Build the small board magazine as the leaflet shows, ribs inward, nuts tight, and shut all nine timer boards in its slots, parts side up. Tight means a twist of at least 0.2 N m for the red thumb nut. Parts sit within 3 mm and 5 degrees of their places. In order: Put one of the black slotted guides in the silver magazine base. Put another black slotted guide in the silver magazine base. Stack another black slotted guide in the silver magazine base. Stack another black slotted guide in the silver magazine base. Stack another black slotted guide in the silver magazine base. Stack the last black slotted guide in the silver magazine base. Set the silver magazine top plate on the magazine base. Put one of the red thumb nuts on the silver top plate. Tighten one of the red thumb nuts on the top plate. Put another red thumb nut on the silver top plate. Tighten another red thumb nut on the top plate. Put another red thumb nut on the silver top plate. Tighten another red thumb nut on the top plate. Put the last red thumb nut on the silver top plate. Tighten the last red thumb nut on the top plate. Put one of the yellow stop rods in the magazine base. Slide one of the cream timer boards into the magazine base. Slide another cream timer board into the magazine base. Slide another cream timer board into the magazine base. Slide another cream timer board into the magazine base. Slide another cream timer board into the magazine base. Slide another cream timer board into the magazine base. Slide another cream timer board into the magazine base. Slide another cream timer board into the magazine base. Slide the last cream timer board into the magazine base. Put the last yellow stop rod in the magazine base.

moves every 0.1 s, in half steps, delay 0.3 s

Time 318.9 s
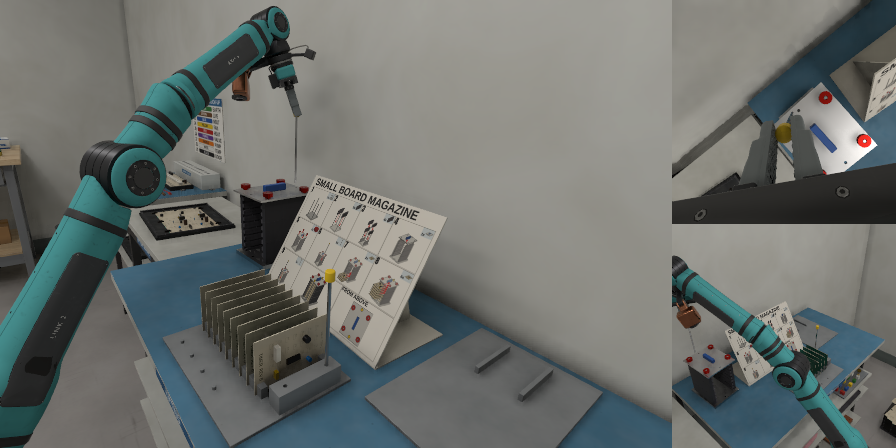C519 R473518531532594507522500403014

R502504486
R502502484
R502502484
R502504488502500498500
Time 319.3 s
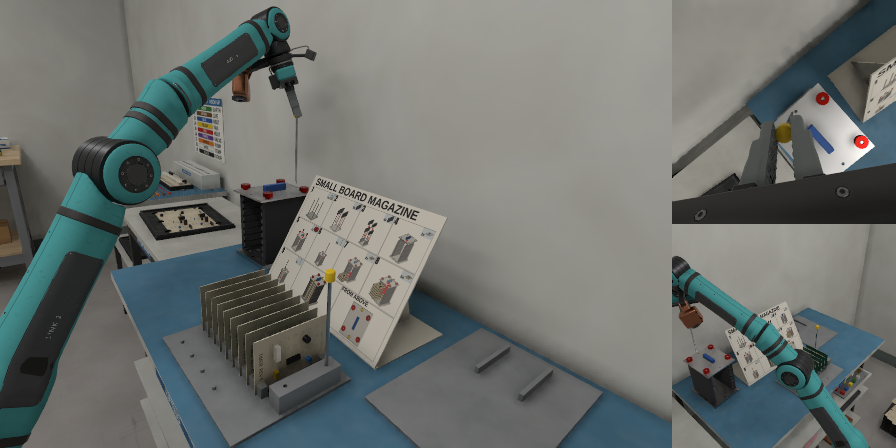C519 R473518529532594508522500403014

R501508492
R499510494
R499508496
R499510496
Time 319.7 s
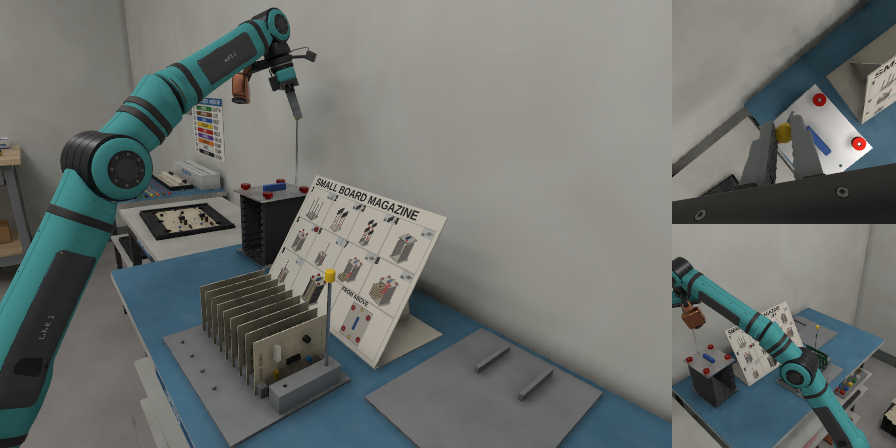C519 R474520528533594508522501403014

R500510498
R499508496
hold
hold
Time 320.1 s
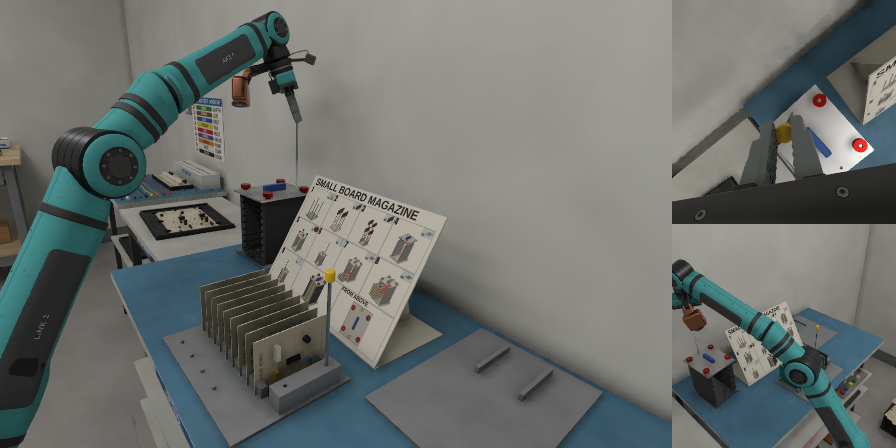C519 R474522528533594508522501403014

hold
hold
R500510498
R500524498
R500552498
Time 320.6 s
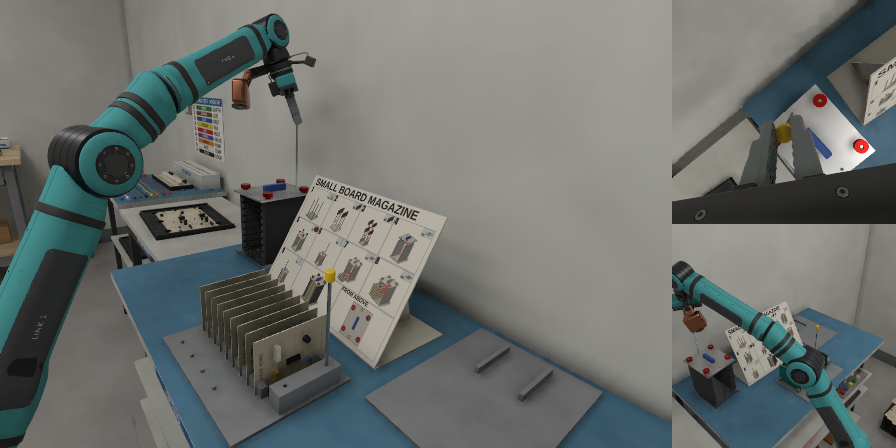C519 R474522527533594508522501403014

R499576496
R499596496
R499606496
R499610496
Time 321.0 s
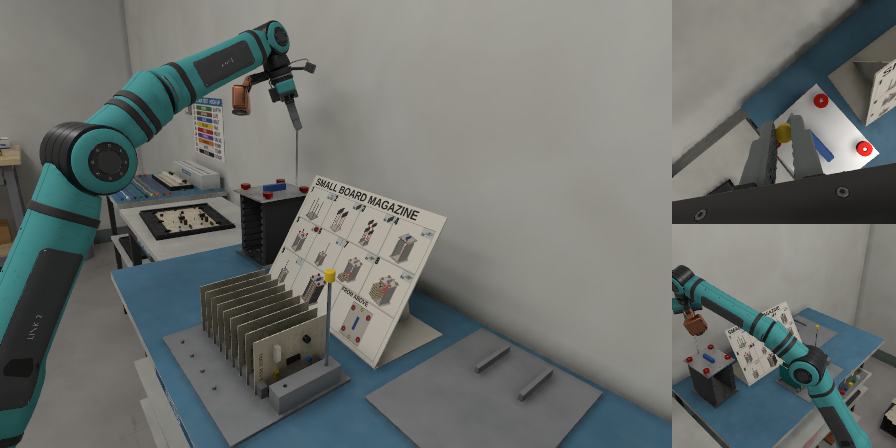C519 R474530528533594508522501403014

R497610496
R497608496
R497600496
R500580498
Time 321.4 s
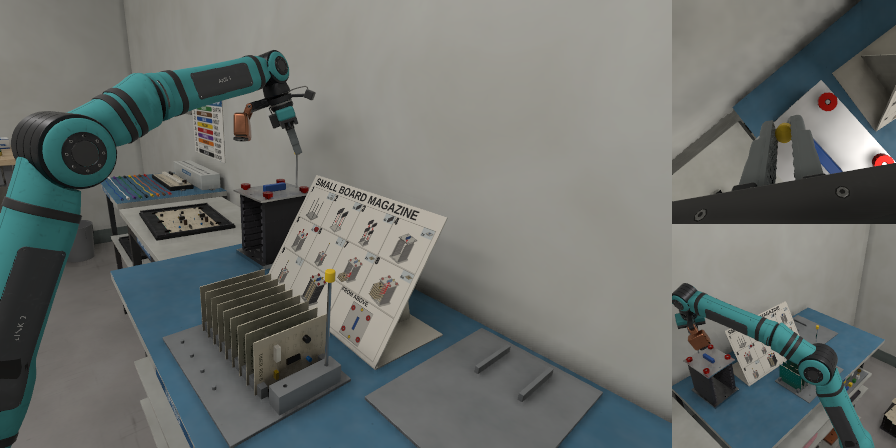C519 R474548528533594508522501403014

R500558498
R499530496
R499512496
hold
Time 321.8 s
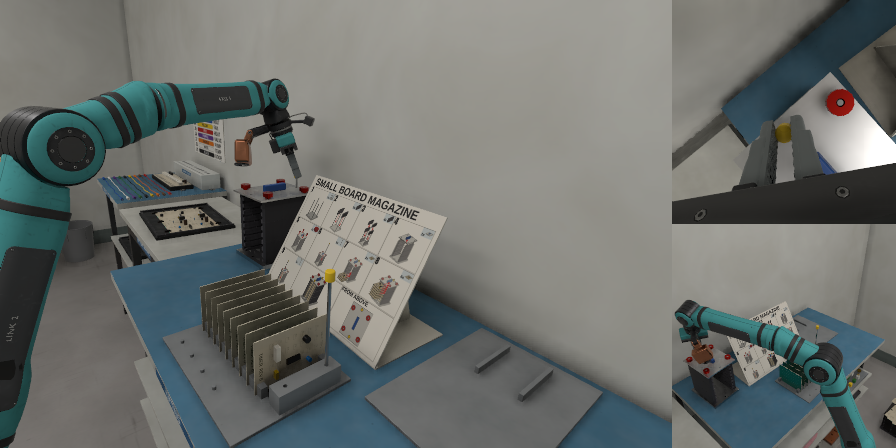C519 R474563528533594508522501403014

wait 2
R500498498
R500502498
R500506498
R500508498
